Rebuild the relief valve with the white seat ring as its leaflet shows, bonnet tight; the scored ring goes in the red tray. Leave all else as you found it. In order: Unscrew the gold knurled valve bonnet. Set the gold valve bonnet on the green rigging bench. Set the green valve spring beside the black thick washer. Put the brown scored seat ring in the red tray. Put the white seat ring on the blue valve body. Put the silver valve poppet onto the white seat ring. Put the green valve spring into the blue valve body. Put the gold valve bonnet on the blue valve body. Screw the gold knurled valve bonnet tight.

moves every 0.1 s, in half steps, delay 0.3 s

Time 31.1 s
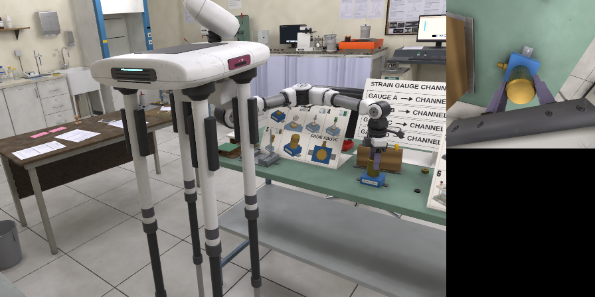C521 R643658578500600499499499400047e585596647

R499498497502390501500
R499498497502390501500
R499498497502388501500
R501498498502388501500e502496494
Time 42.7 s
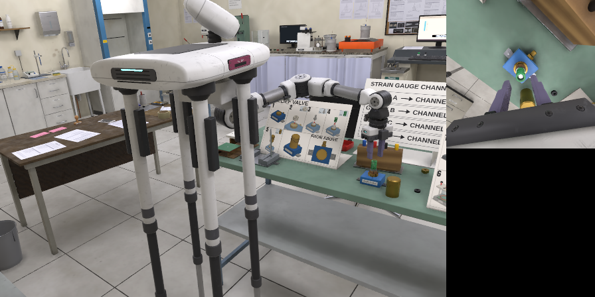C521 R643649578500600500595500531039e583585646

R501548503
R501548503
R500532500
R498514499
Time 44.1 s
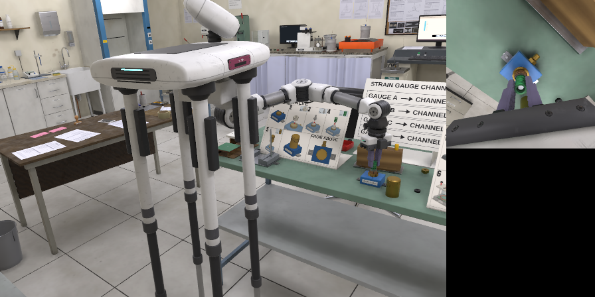C521 R643658578500600500595500531021e584591646

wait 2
R500486500
R503468499
R503454499
R508450494
R530460485
R556476472
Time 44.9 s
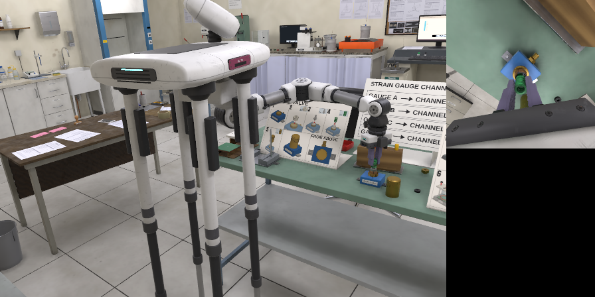C521 R643655578500600500595500531020e584589646

R572492463
R576508462
R568534466
R556558472
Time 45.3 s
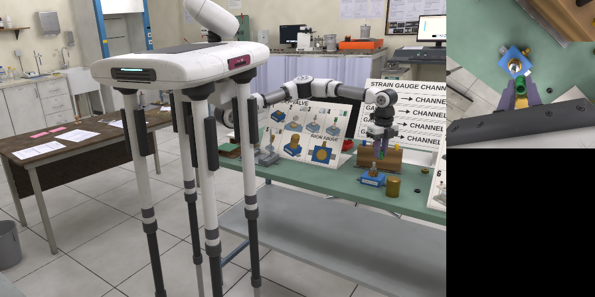C521 R650647575500600500595500531020e586586639

R540580482
R525592487
R513588494
R505572497
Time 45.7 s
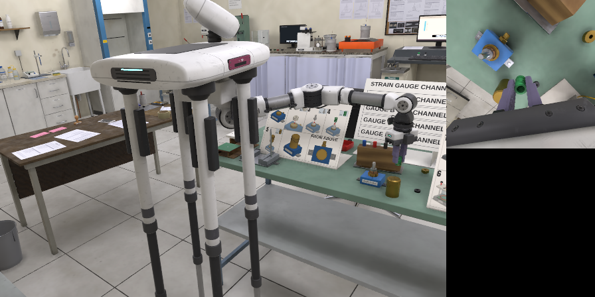C521 R663651568499600500595501531020e591593620

R502548501
R499530502500500500517
R500514500
hold
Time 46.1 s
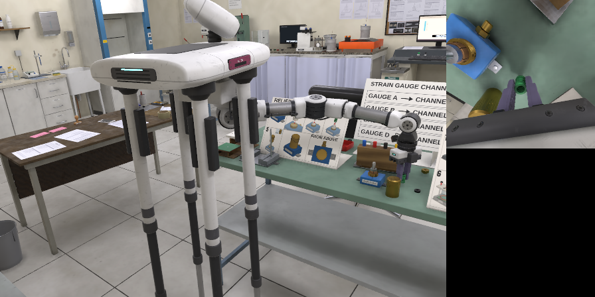C521 R668669566500600500595500531020e592603614

R500504500
hold
hold
hold
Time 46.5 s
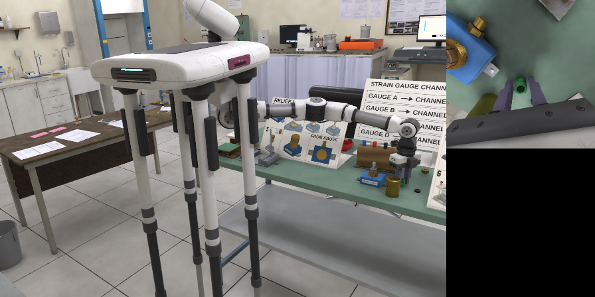C521 R668674565500600500595500531037e592605614

hold
R500468500
R497432501
R492406504
R483400507
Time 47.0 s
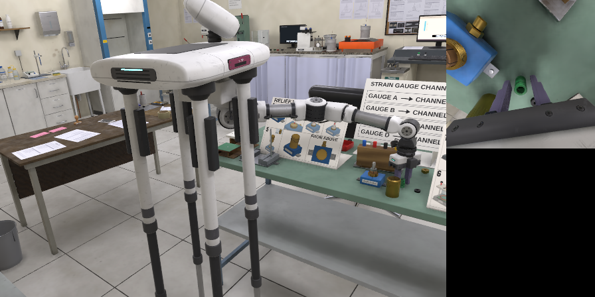C521 R668674566500600500595500531037e592605614

R465412518
R446434528
R426464538
R415490541
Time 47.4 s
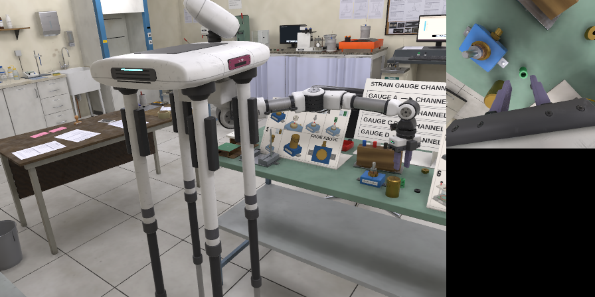C521 R665654567500600500595500531037e591595618

R424510538
R444518528
R470516513
hold
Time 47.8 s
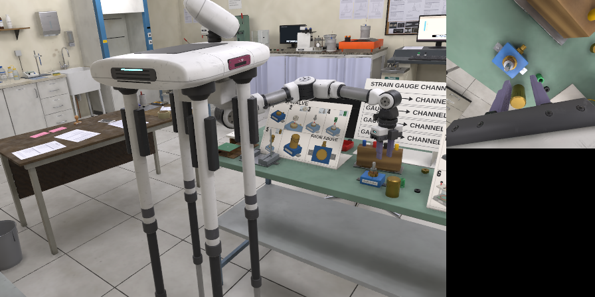C521 R649648575501600500595499531037e587587638

hold
R500500500
R499504502
R499524502
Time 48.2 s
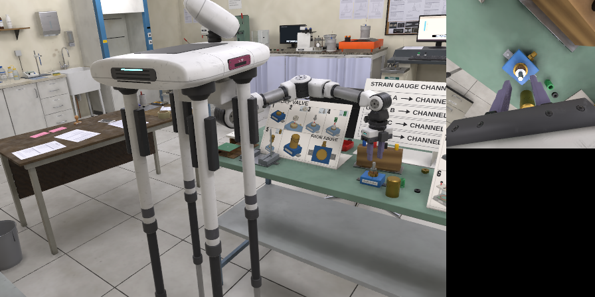C521 R643650578500600500595500531037e584586646

R500544500
R501556498
R500556500
R500542500
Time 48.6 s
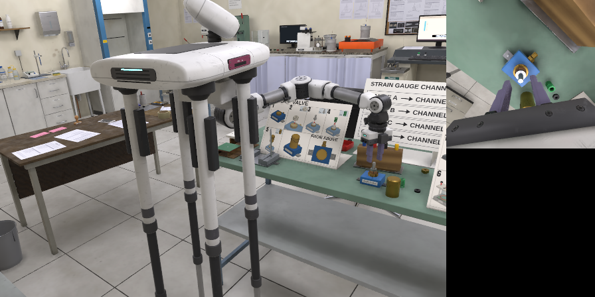C521 R643654578500600500595500531037e584587646

R498528499
hold
R500504500
hold
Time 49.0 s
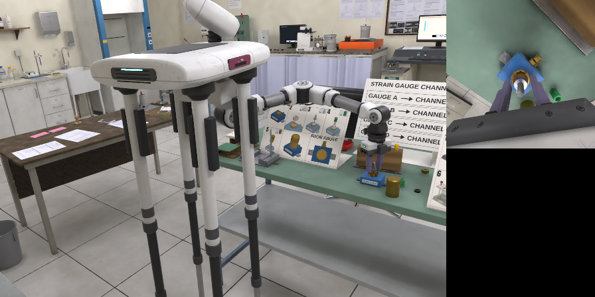C521 R643664578500600500595500531037e585593646

R500500500500500500483
hold
hold
hold
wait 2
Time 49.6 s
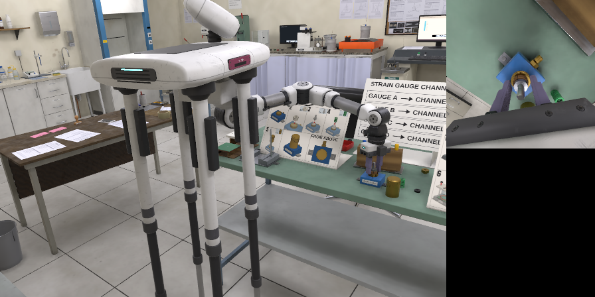C521 R643665578500600500595500531030e585593646

hold
R500500500500500500490
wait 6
R500482500500506500500
R500462500500512500500
R500442506500514500500
R497432516500514500500
R495424528500514500500
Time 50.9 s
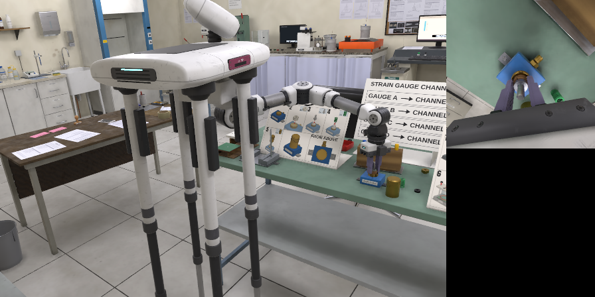C521 R643664578500600500596500530026e585593646

R493420540500514500500e480468529
R494418551500514500500
R492418561500514500500
R489418570499514502500
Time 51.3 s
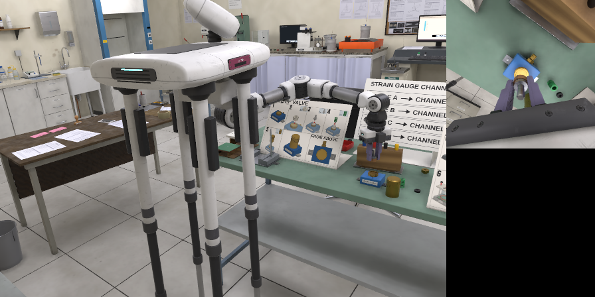C521 R643650581500600500598500519026e582586648

R488422574499514502500
R488428578500514500500
R490432581500516500500
R488434585500516500500
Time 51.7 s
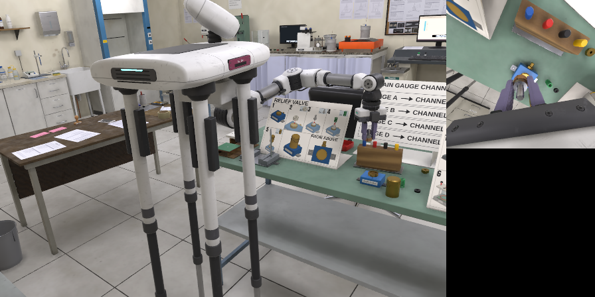C521 R641632594500600500600500509026e576578657

R488436587500514500500
R488444591501514503500
R490448594501514503500
R490454592500514500500
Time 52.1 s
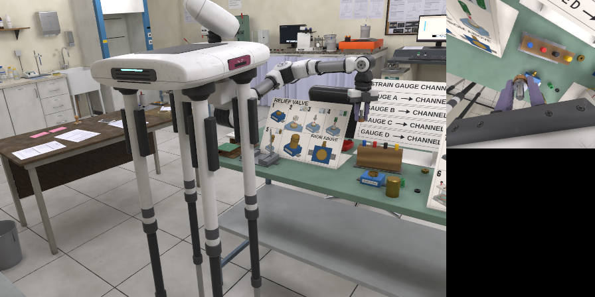C521 R639617611500600500600499497026e567572666

R490462592500514500500e467498529
R491474590500514500500e472502527
R494484589500514500500e475504525
R497494592500514500500
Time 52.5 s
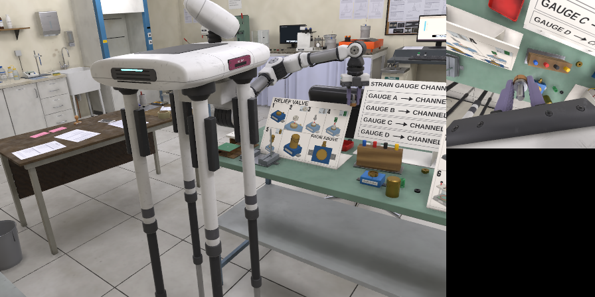C521 R636605631500600500599500486026e559569673

R497504596500514500500
R500516595502514501500
R503524592502514501500
R506534582500514500500
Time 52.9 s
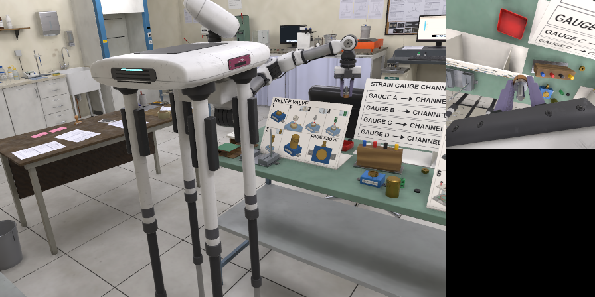C521 R635601651500600500597500476026e553570678

R507544574500514500500
R508556564501514498500
R509564554501514498500
R508574545500514500500
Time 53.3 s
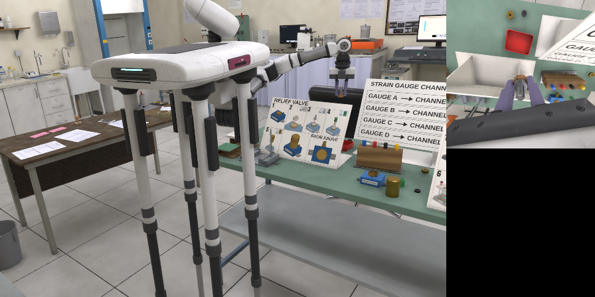C521 R636606671500600500594500465026e550574682

R508584539500514500500
R507596530502514501500
R506600521500514500500
R504594512501514498500
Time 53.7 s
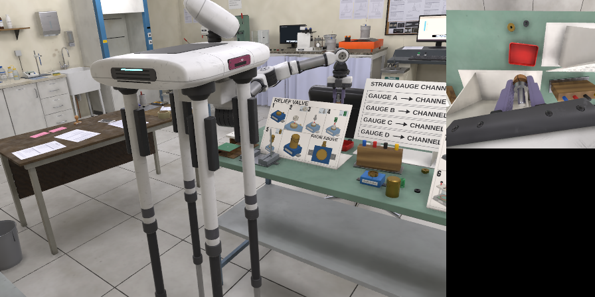C521 R637618682500600500590500457026e549581685

R504582506501514498500
R501564503500514500500
R500548500500514500500
R498526499
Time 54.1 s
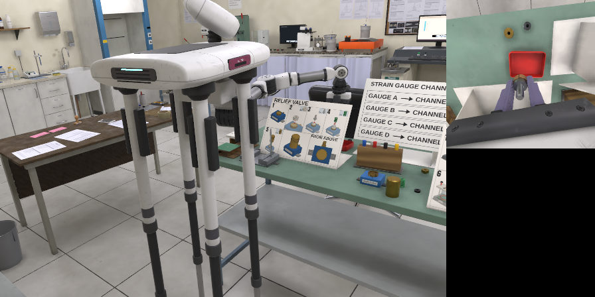C521 R639641688500600500584500446025e549591688

hold
hold
R502498501500502500500
hold
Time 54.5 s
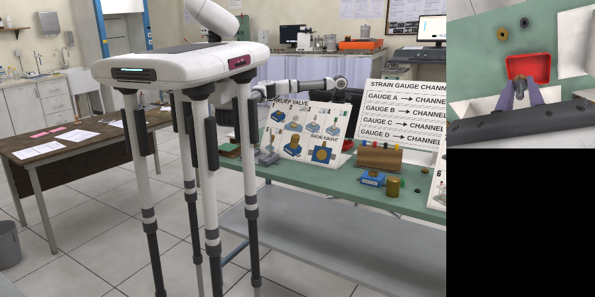C521 R639652688500600500579500439025e549597689

R500500500500500500500
hold
R500498500e499476497
Re498448493
Re502436488
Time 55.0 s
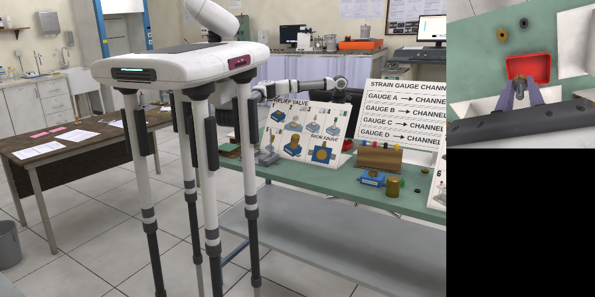C521 R639652688500600500579500438025e549597689

Re503438484
R500498500e504440480
Re508440475
Re511442472
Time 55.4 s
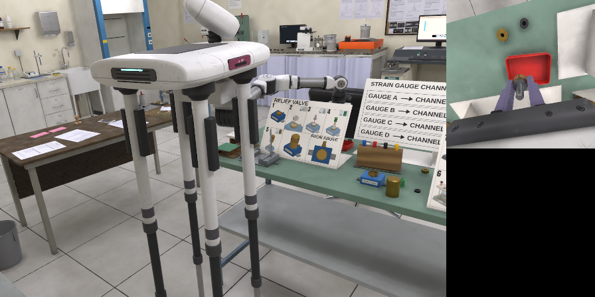C521 R639652688500600500579500438025e549588687

R503498499e511446468
Re514450465
R500498500e514454465
R500496500e513462468
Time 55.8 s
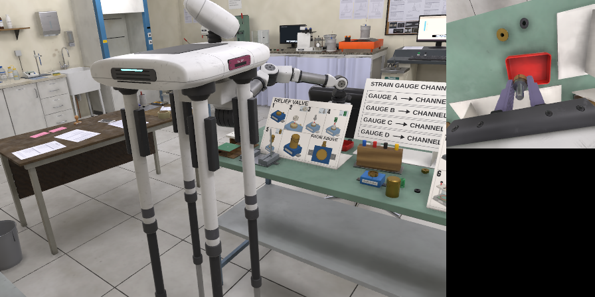C521 R639652688500600500579500439025e551575682

R500498500501500498500e506478481
hold
R500500500
hold
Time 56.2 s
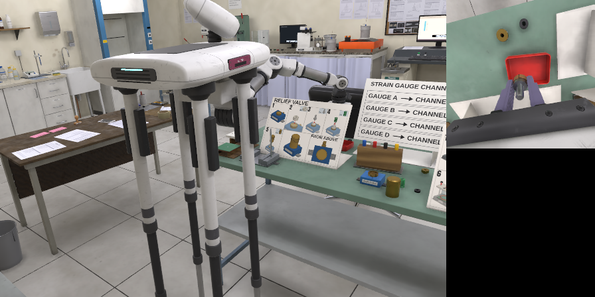C521 R639652688500600500579500439025e554566675

hold
R500522500e505518510
R497548501501500503500e504538520
R497572501e501558530
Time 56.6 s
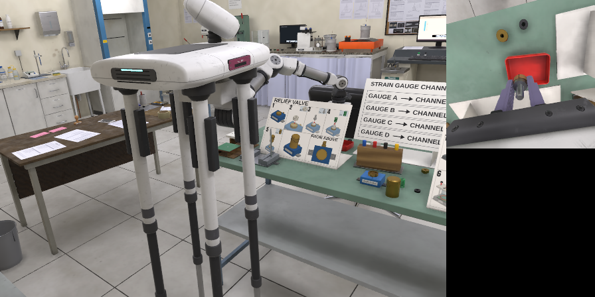C521 R639652688500600500579500439025e554565674

R499580502e495570534
R500572500e496570530
R500556500e497554520
R500536500
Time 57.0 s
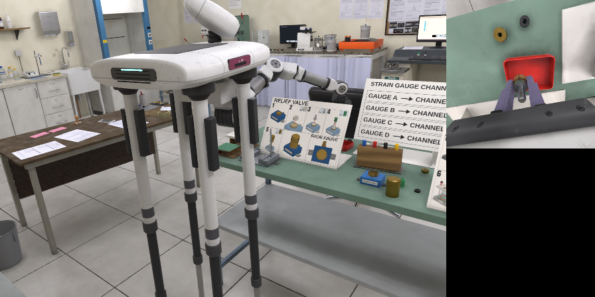C521 R639661688499600501579501439025e555572678

R500522500501500498513
R500512500
R500504500
hold
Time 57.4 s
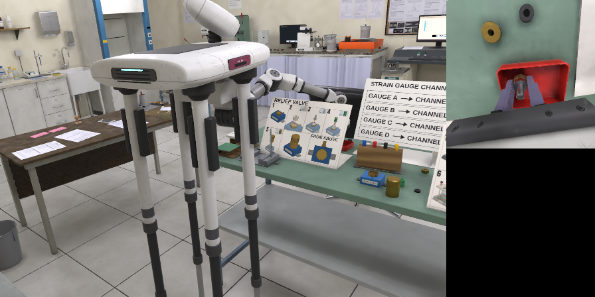C521 R639673688499600500579501439025e554584683

hold
hold
hold
hold
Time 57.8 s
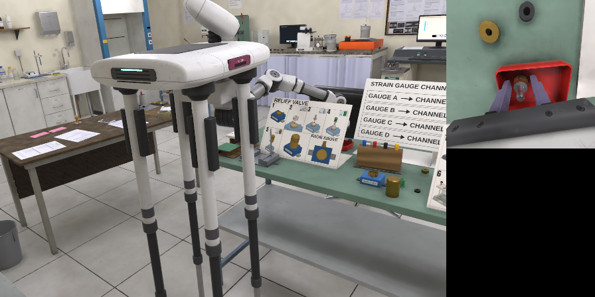C521 R639675688500600500579500439038e554585683

R500468500
R500434500500502500508
R500406500500506500500
R499396497499510502500e484462497
R499390497499514502500e483470501
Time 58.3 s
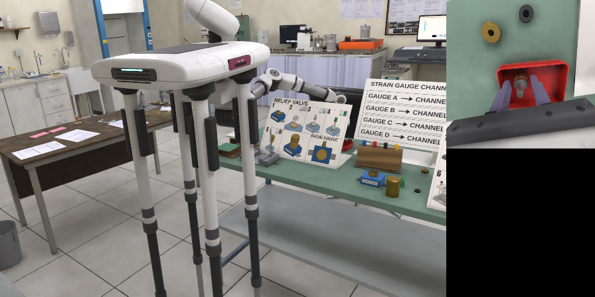C521 R639670688500600501579500439038e554583683

R497390497499516502500e483474501
R494388498500518500500e484478503
R493390496498518499500e486484504
R490390492497518501500e489488501
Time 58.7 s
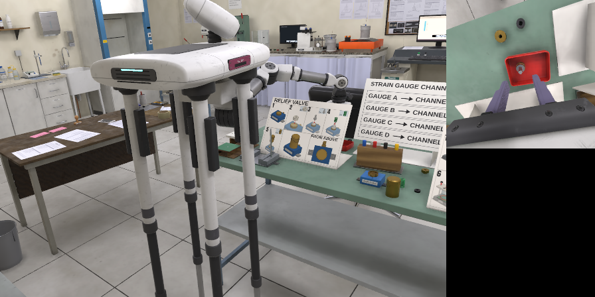C521 R639648688500600501573501432046e550575682

R488392492499518502500e493484496
R486402491500516500500e494474492
R487418489500514500500
R492454493
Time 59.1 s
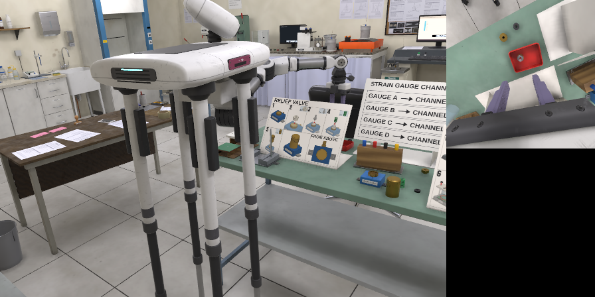C521 R637623687500600500563500423046e547571683

R499484497
hold
R500502500
R495502503
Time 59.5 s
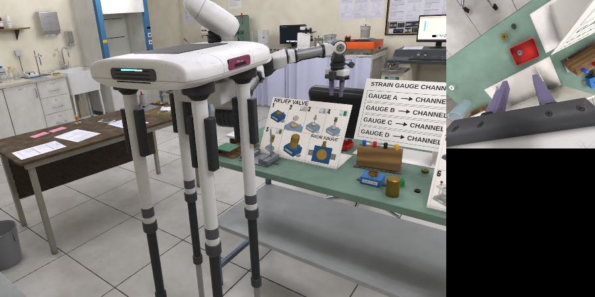C521 R635609685500600500557500418046e546565681

R478506520500494500500
R458510543500488500500
R437516561500486500500e440512539
R426520570500486500500e432522545
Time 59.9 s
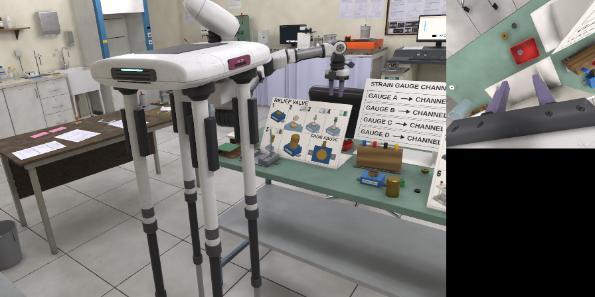C521 R635609685500600500557500418046e545565681

R422524575500486500500e427522541
R424524576500486500500e428514531
R425528574499486502500
R425530574499486502500
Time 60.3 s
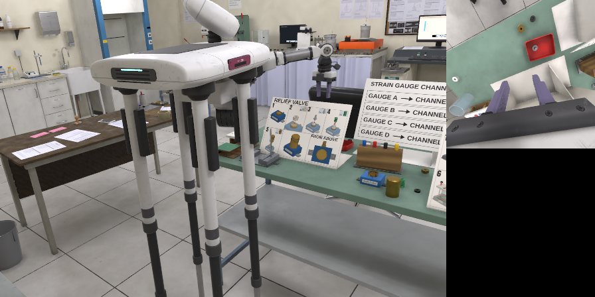C521 R620613699500600501566501425046e533567688

R425534574500486500500
R425536574500486500500
R425538572500486500500
R428540571500486500500
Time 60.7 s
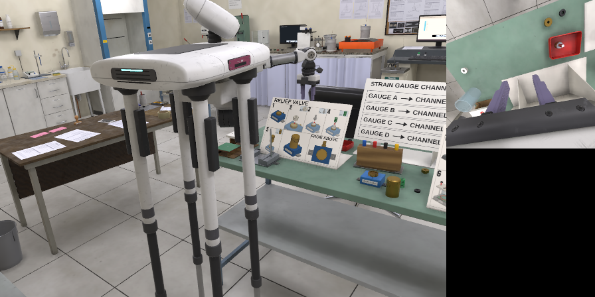C521 R604619715500600500573501432046e519570694

R428542571500484500500
R428546571500484500500
R428550569500486500500
R431554568500486500500
